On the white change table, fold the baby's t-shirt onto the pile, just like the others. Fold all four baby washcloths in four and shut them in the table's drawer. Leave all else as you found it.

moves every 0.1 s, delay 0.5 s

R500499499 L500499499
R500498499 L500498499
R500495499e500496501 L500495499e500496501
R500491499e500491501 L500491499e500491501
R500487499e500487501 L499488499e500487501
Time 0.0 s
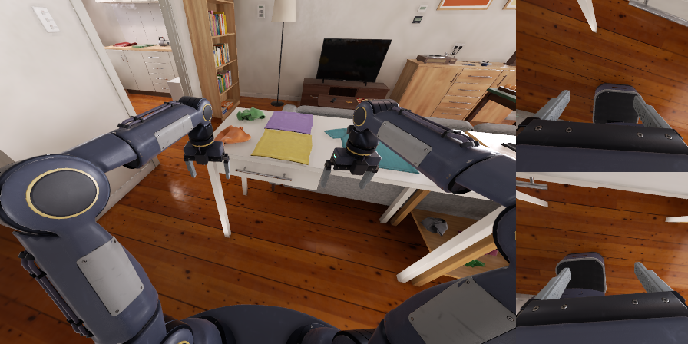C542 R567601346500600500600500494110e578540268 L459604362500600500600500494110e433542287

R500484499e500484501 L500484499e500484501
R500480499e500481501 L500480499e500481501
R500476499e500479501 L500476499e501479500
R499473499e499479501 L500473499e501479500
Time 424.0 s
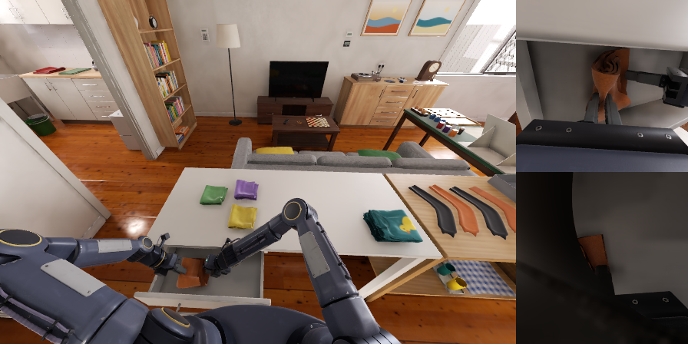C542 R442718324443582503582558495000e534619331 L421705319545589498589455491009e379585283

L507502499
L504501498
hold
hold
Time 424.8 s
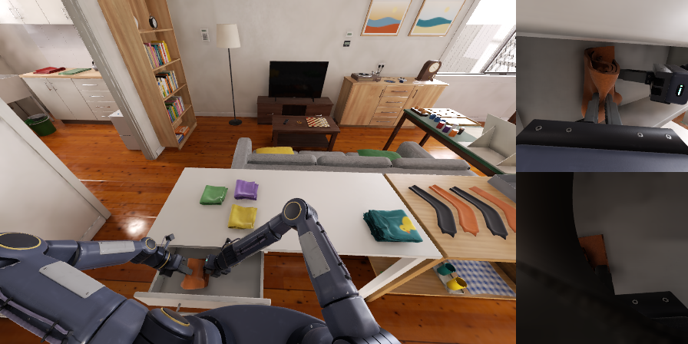C542 R442718324443582503582558495000e534619331 L427705318550587497586450488009e378587283

hold
L501499499
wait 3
L502496499500501496500
L503492499500501493500
L504490499500500491500
L505488499500500489500
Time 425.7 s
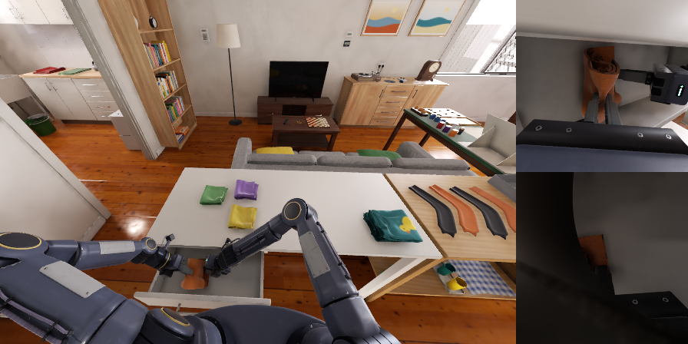C542 R442718324443582503582558495000e534619331 L427705318550587497586450488009e378587284

L508490499500500487500
L510492499500500487500
L511494499500500488500
L510497499500500489500
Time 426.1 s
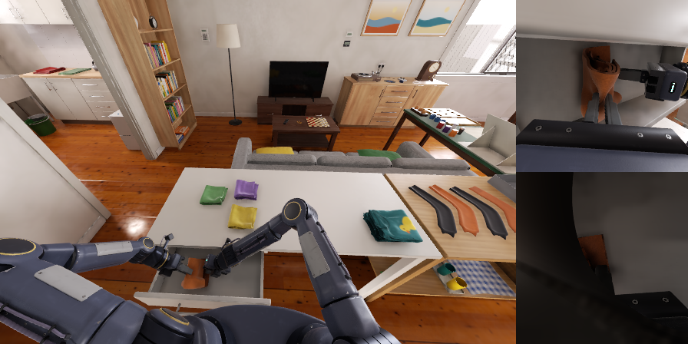C542 R442718324443582503582558495000e534619331 L428702318558581496580442488009e376589280

L508502498500500492500
L504507498500500495500
L500509499499500499500
L497510500500500502500
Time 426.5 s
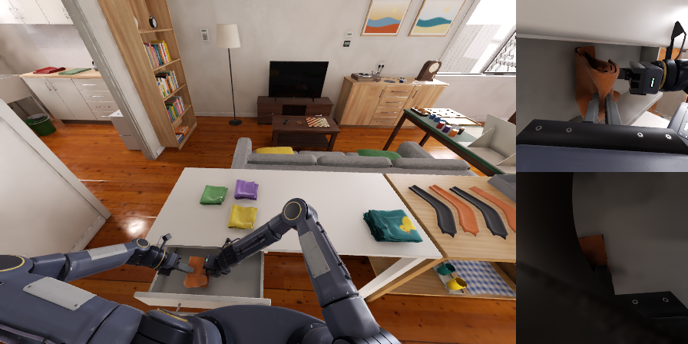C542 R442718324443582503582558495000e535619331 L431699318571571496570429488009e372596275

L496509500500500504500
L495509499500500504500
L494509499501500505500
L494509499501499507500
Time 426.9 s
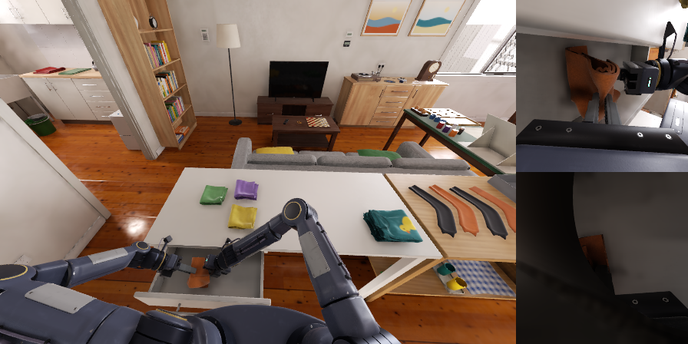C542 R442719324443582503582558495000e535619331 L433702318576565496565424489009e371603274

L494508500500499509500
L493509500500500510500
L494507500501500509500
L496505499501500507500
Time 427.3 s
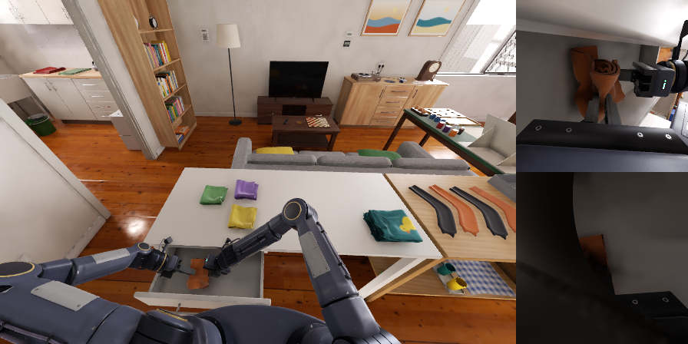C542 R442719324443582503582558495000e535619331 L430707318571570496570429488009e371603276

L498502499500500504500
L500500499500501502500
hold
hold
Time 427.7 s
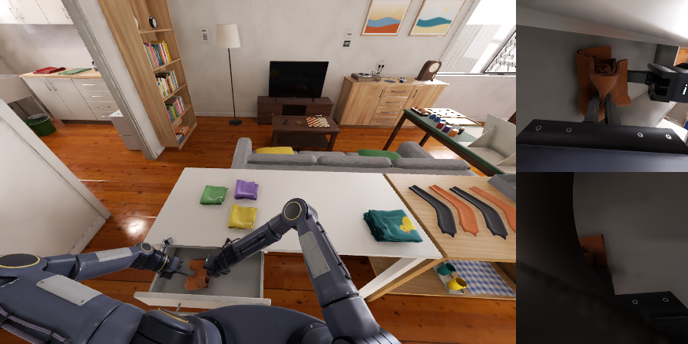C542 R442719324443582503582558495000e535619331 L427710318561579497578439488009e373599279

R507491499 L499498500500499503500
R513481498 L497495500500499505500
R520472498500501500500 L498488499501501507500
R524467498499502500510 L499481499502502508500
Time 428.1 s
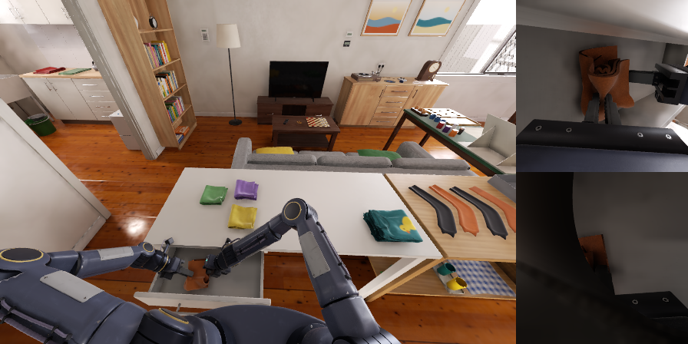C542 R442719324443582503582558495000e535619331 L427711318559581497580441488009e373598281

R527463499498503501507e526464499 L500472500502502509500e514465500
R528463498497504501508e525461496 L501464500502503509500
R528464498497504501500e526461493 L502458499502504508500
R529465499497504501509e526462490 L503456500502504508500
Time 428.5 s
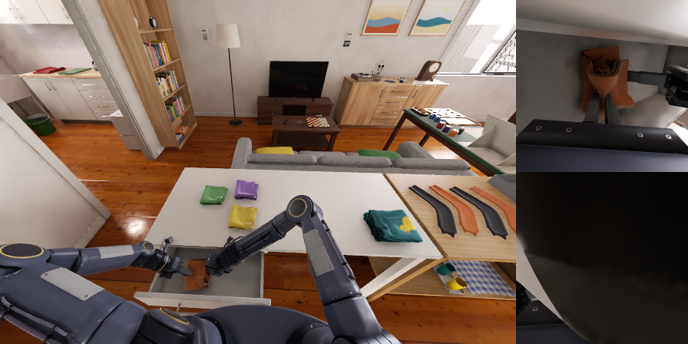C542 R447711323443582504582557494000e541614332 L426709318554584497583446488009e376593282

R529468500496504501500e525463487 L503458500502504508500
R530469500496505501500 L504459500503505508500
R531472501494507503500 L506462501504508506500
R531473503492509505505 L509465504505511504500
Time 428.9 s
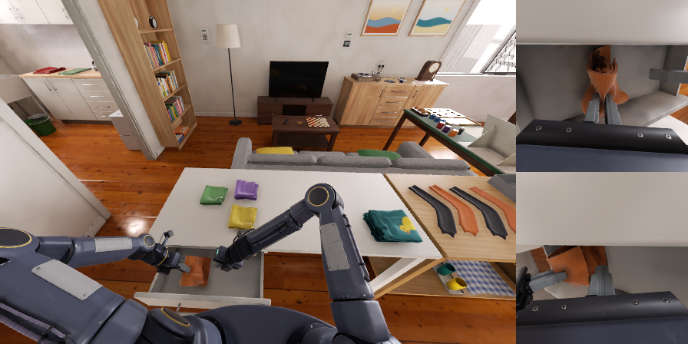C542 R460694323442581504580558487008e553598330 L426692318541591498589459482009e383575281

R532475505491510505500 L511467506505513503500
R533475507490510506500 L514466508506513504500
R534476509490510506500 L516467510506513504500
R534477509491510506505 L518469511506513503500
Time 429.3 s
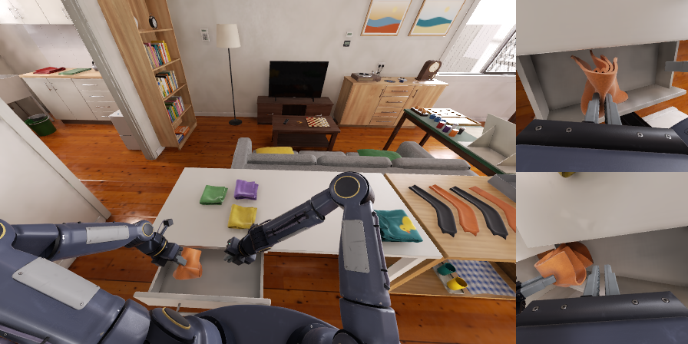C542 R473680324439579503576560474013e566583324 L428674319532595499591470471008e395557274

R532479510491511506500e550523474 L518470512506513503500
R532480512490511506500e546523472 L519469513506513504500
R530482513490510506500e537519473 L519471514505512504500
R528483513491510506504e529517475 L519473514505513503500
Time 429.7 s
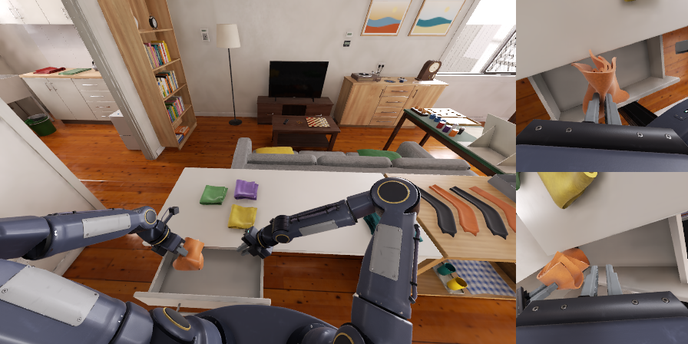C542 R486671327434575502567561457013e591587315 L433661323527596501586477454008e405548268

R525485512490509506500e527520477 L519474513505513502500
R524486511489508507500e521521480 L520475512505513502500
R523487511489508508500e518520481 L521476513505513502500
R522488512489507507503e515519484 L521477514504513502500
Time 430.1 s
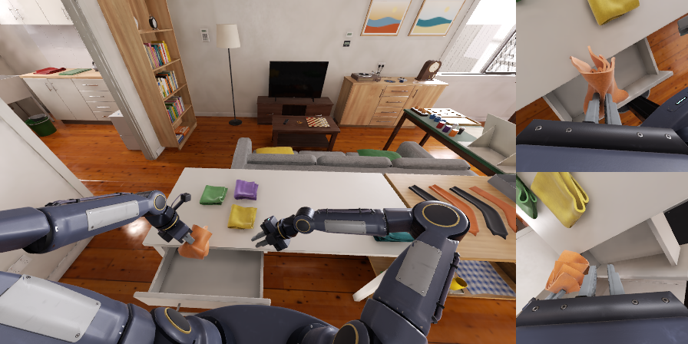C542 R500662333428569503553558438018e611595303 L441648329522598505576486437008e411544265

R521489512489507507500e512517486 L521478515504514502500
R521490513489507507500 L522479515504514501500
R520490513489508508500 L524479515505514501500
R518490513490508507503 L525480516505513502500
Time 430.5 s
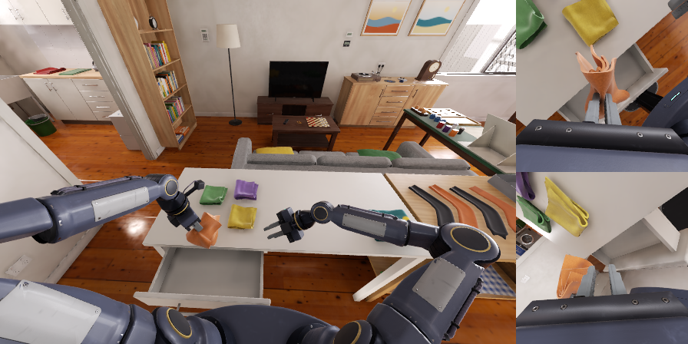C542 R511656338421561503538552423022e621603293 L450637335519598508563494422008e413543265

R518490515489507507500 L526479517504513502500
R517490516489507507500 L526480516504513502500
R516490516489507508500 L527481517505513502500
R514490516489507508503 L528481516505513502500
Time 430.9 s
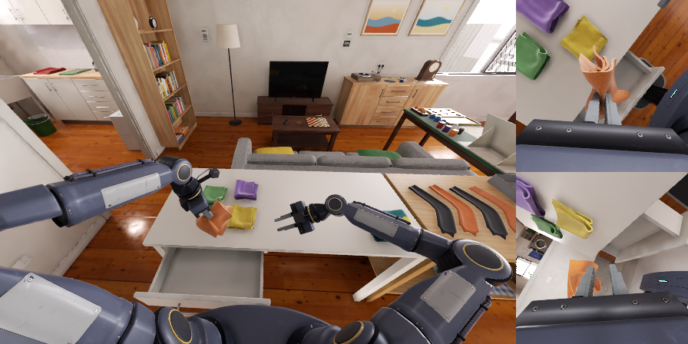C542 R520651344415553502523542412025e625610288 L460628342519598510545500411008e411545271

R513491516489506508500e499512503 L529482516504513502500e504504515
R512491518489505508500e498514505 L531482518504513503500e512513535
R512491519489504509500 L535482519504513504500
R510492520489504509500 L534483519504512503500
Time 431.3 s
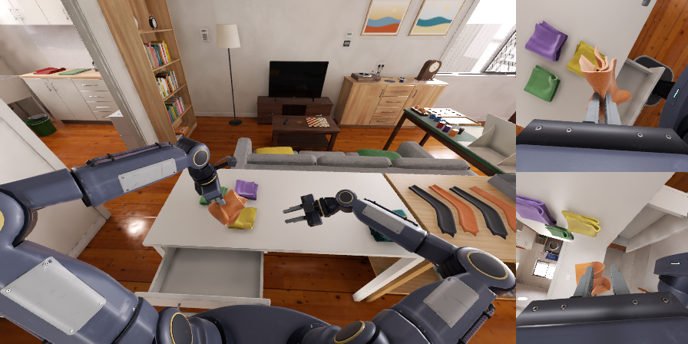C542 R529647352409542504507526404031e627613285 L473618350518598513525509403008e411549283

R508493516491503507500 L529486514504510502500
R505494511493502505500 L522490510503507502500
R502496505 L511495505
R500499501499501501500 L502498501
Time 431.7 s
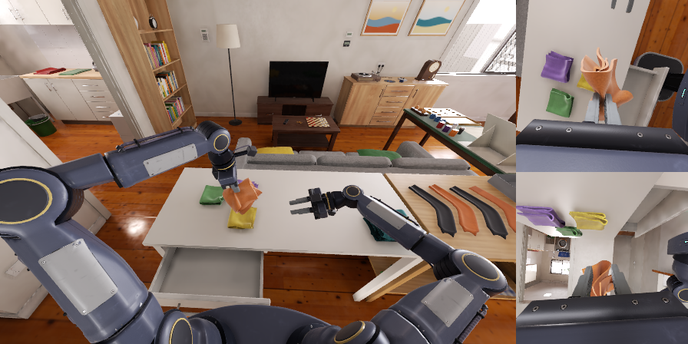C542 R534643359405532505499511401031e626618287 L486611357516598515507514401008e417553297

L499499499500501500500
L499499498
hold
hold
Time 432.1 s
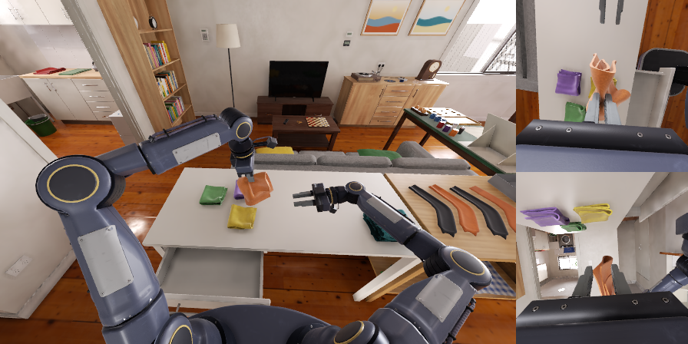C542 R537641365403525505495500400031e624620290 L495607362515597517497517402008e424555304

hold
R498499499 L498499499
R497499499 L497499499
hold
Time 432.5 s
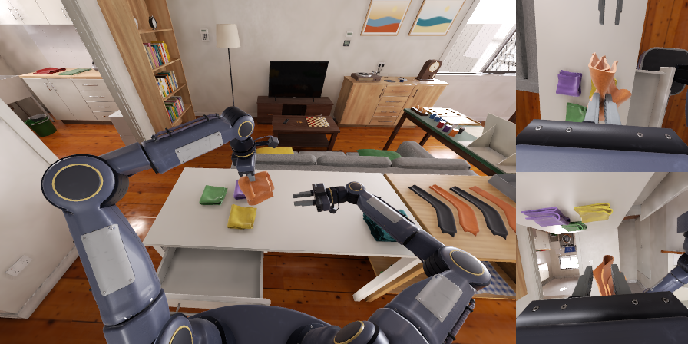C542 R537641365403524506494500400031e624620289 L495607362515598516496517402008e425556305

hold
hold
hold
hold
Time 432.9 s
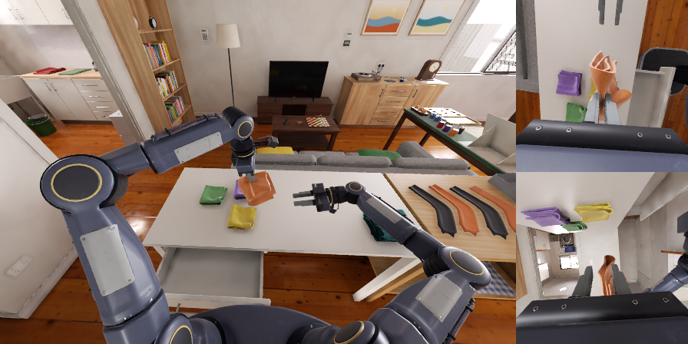C542 R536641365403524506494500400031e624620290 L495607362515598517496517402008e424555305

hold
hold
hold
hold
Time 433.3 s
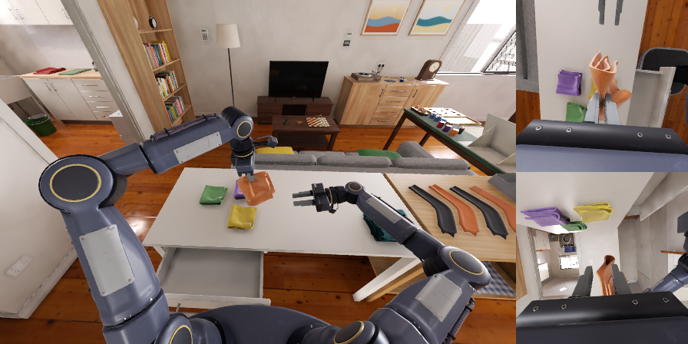C542 R536641365403524506494500400031e624620290 L495607362515598517496517402008e424555304

hold
hold
hold
hold
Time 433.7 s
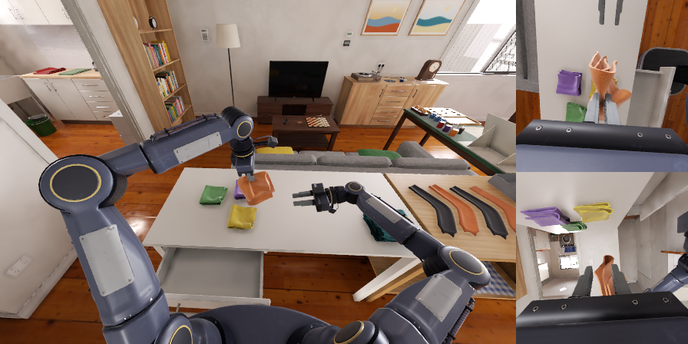C542 R536641365403524506494500400031e624620290 L495607362515598516496517402008e424555304

hold
hold
hold
hold
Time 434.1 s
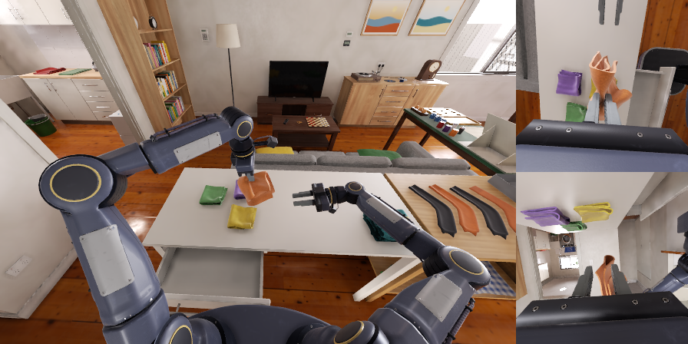C542 R536641365403524506494500400031e624620290 L495607362515598516496517402008e424555304

hold
hold
hold
hold
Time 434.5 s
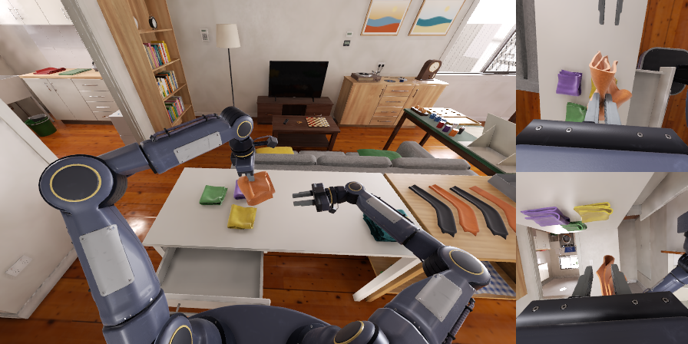C542 R536641365403524506494500400031e624620290 L495607362515598516496517402008e424555304

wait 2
L493503495500498499500
L486508490499494499500
L479512486498491499500
L476514484497489499500
L474516482497488500500
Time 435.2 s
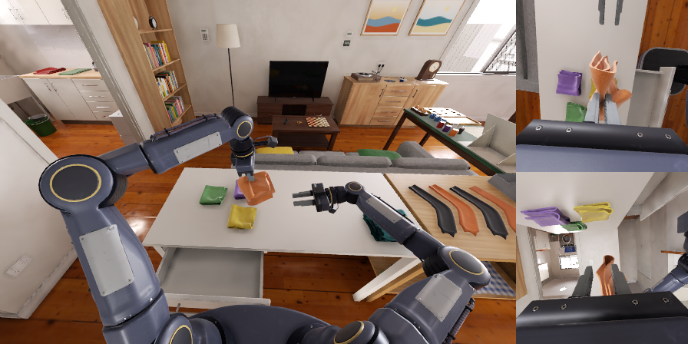C542 R536641365403524506494500400031e624620290 L495607362515597517496517402008e424555304

L474516482497488500500
L474516483497488499500e488495481
L475516483496487499500
L476516484496487499500
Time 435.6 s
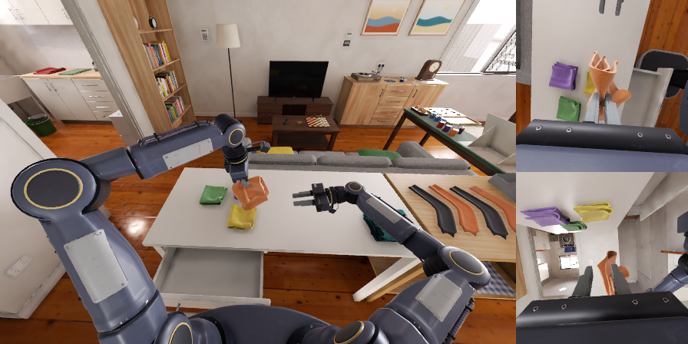C542 R536641365403524506494500400031e624620290 L486613356514598515511514402008e419553297

L477516484497487499500
L477516484497487499500
L477516484496487500500
L478516485497487500500
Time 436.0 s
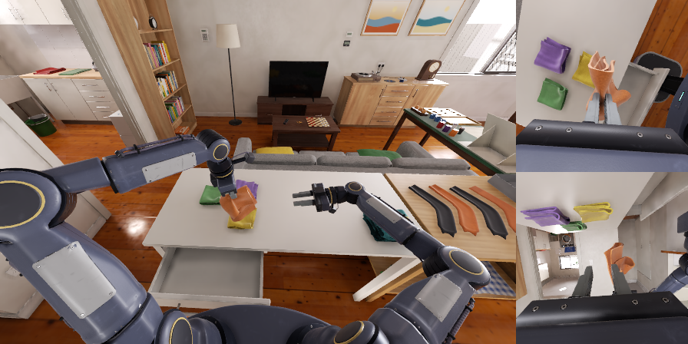C542 R536641365403524506494500400031e624620290 L475621349512598513530509405008e414550288

L478516485497487500500
L478516484497486501500
L478515484497486501500
L478515485497486501500
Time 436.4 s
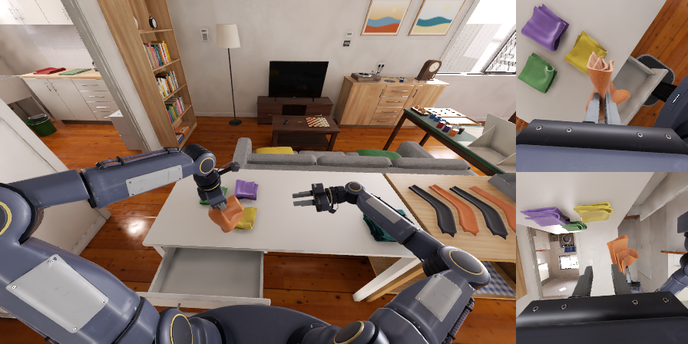C542 R536641365403524505494500400031e624620290 L466627344511599511546504411008e412547279

L479515485497486500500
L480515485498486500500
L481515486498486501500
L480516486497486501500
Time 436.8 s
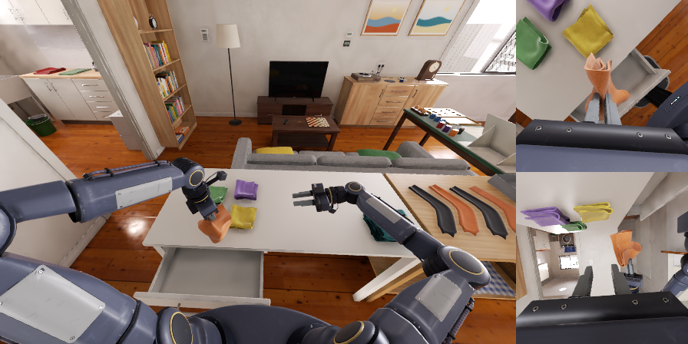C542 R536641365403524506494500400031e624620290 L455636337508599508565501424008e413545272

L481516486497486501500
L481517486497486501500
L482518487497486501500
L483520488497486500500
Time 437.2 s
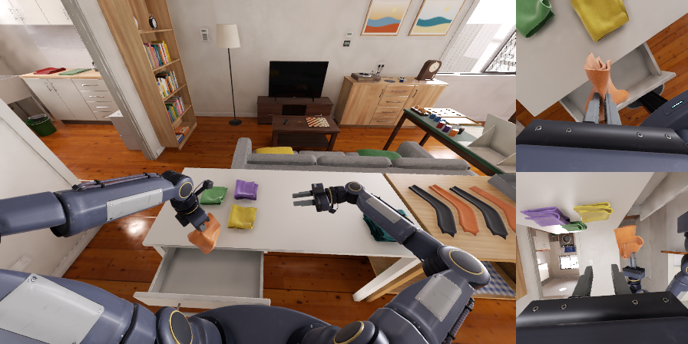C542 R536641365403524506494500400031e624620290 L448642332506600506578499437008e414543268

L485520489498486500500
L485522489499487501500
L484524489499488502500
L484527490499489502500
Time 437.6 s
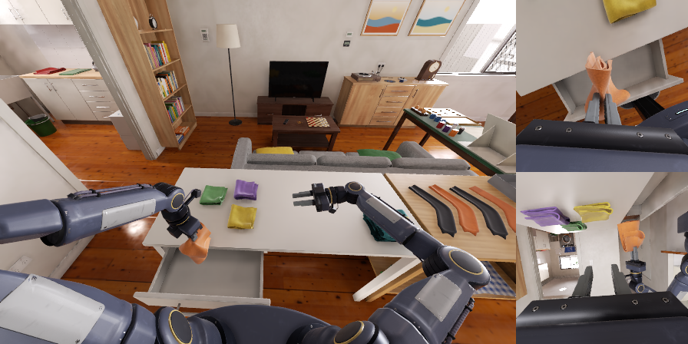C542 R536641365403524506494500400031e624620290 L439651326504600502590498457008e413543267

L486529491500489501500e486512514
L488530491501489501500
L490531493500490502500
L496531496500492501500
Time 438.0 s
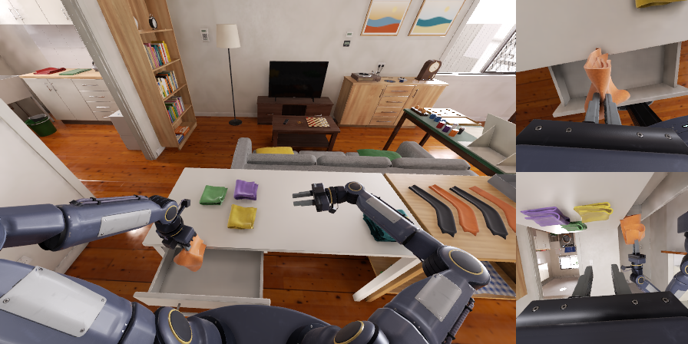C542 R536641365403524506494500400031e624620290 L432662321502600500597498475008e411545271

L502530498500495498500
L510528498500497495500
L516526498500499492500
L524522498500500489500
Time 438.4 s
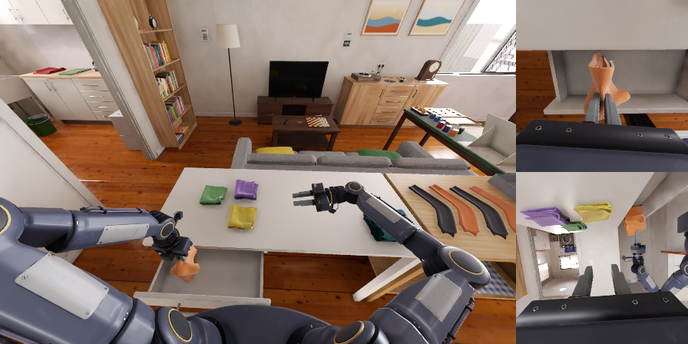C542 R537641365403524506494500400031e624620290 L427675318500600500600500490008e405551279

L529518498500500487500
L530516498500500486500e482527512
L529515497499500486500e479530509
L530514497499500486500e479533508
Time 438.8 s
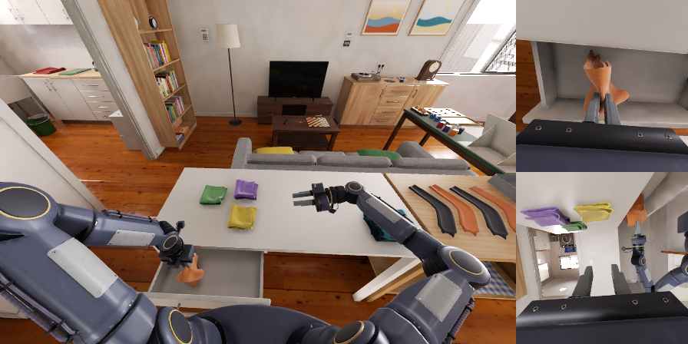C542 R537641365403524506494500400031e624620290 L431687318508600500600492494008e401560290

L530512498500500486500
L531511498500500486500
L532510497499499487500
L533508497499500488500
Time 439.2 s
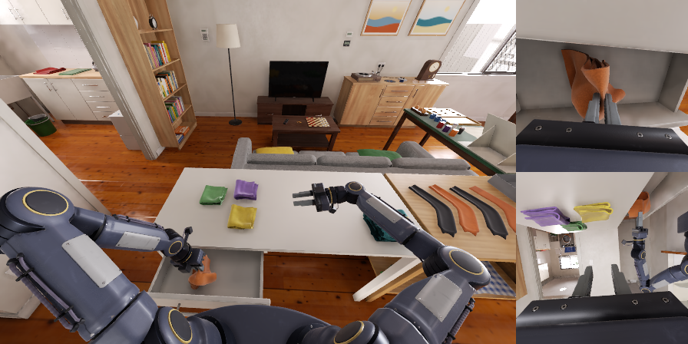C542 R537641365403524506494500400031e624620290 L446695317530596498595470494008e394571296

L533507498500500489500
L528505498500500491500
L521503497500500493500
L512501498
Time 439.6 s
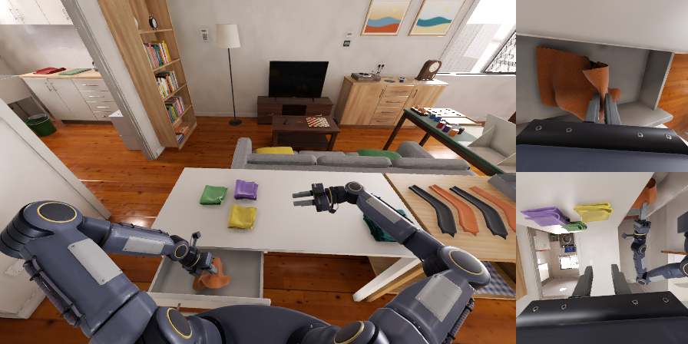C542 R537641365403524506494500400031e624620290 L458700316546589497589454495008e387586300

hold
hold
hold
L500500499500500499500
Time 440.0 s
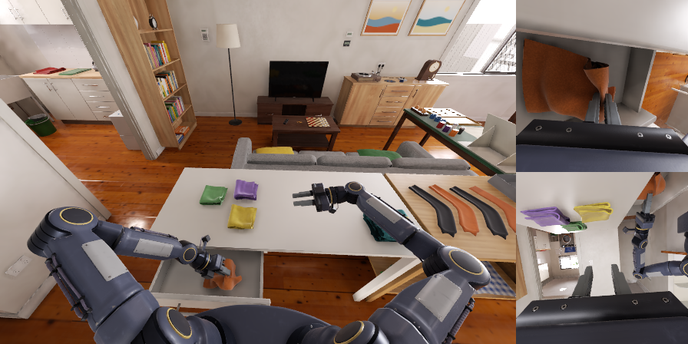C542 R537641365403524506494500400031e624620290 L471703315558582497581442495008e386596304

hold
L500499499
hold
hold
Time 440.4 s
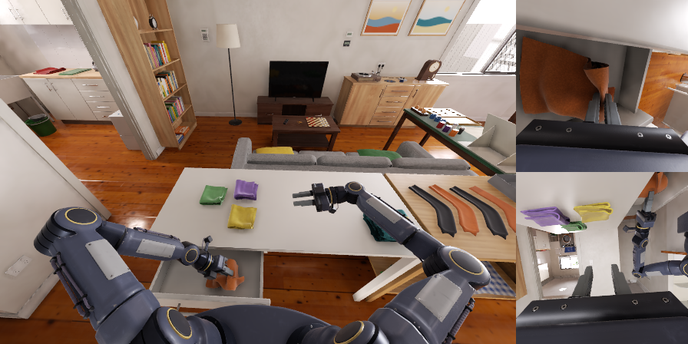C542 R537641365403524506494500400031e624620290 L471703316558582497581442495008e387596305

L494492499500500503500
L488483500500499508500
L484473500500499512500
L483466500501500514500
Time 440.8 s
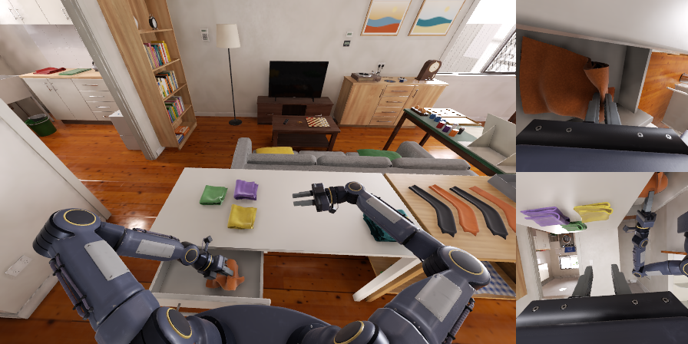C542 R536641365403524506494500400031e624620290 L471703316558581497581442495008e386597304

L485463500502503514500e521450480
L488461500502506513500e516458474
L490459501503508512500
L492457501503510511500
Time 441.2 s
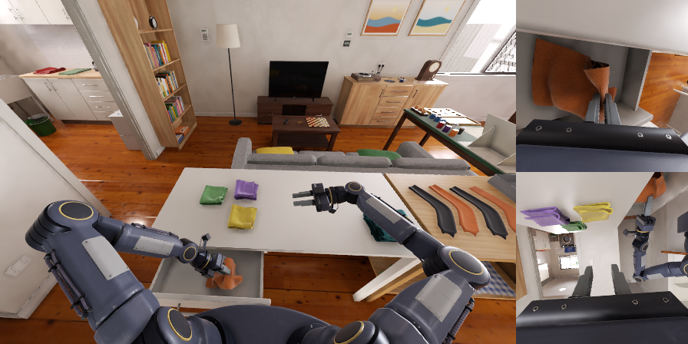C542 R536641365403524506494500400031e624620290 L465694316547588498588453495008e392582304

L494459502503511510500
L496462503504512509500
L499466504504513506500
L502471505504514503500
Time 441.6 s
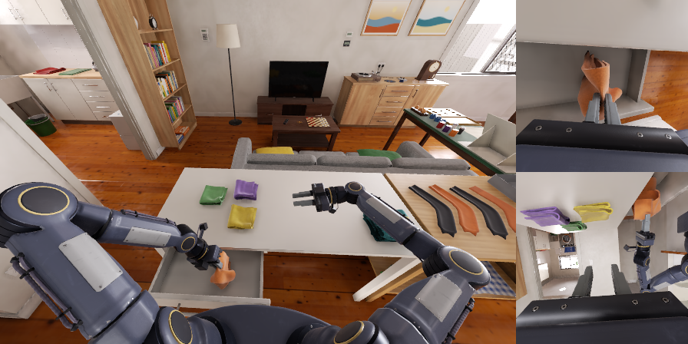C542 R536641365403524505494500400031e624620290 L461679316531595498594469487007e400562292

L504473507504515501500
L507475509504516501500
L509477511504515501500
L510477513504515501500e499501501
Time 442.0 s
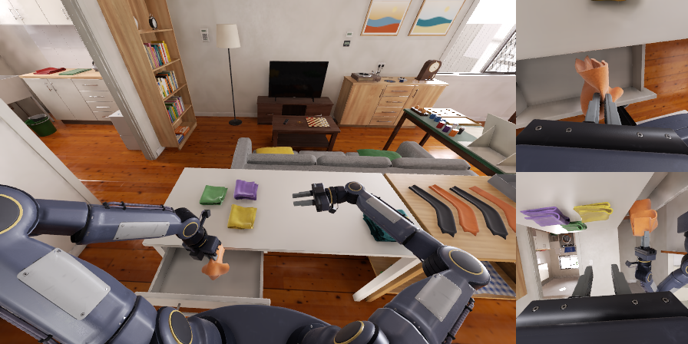C542 R536641365403524505494500400031e624620290 L459662318518598500594483469008e407550279

L511478513504515501500
L512480514504515501500
L513479516505515501500
L513479516505515501500
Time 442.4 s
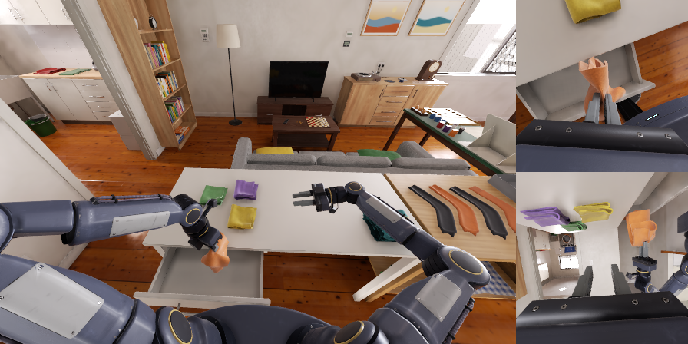C542 R536641365403524506494500400031e624620290 L462651322516599502584487448008e409547274

L514479516504516501500
L514479516504516501500
L514479517505515501500
L514478517505514501500
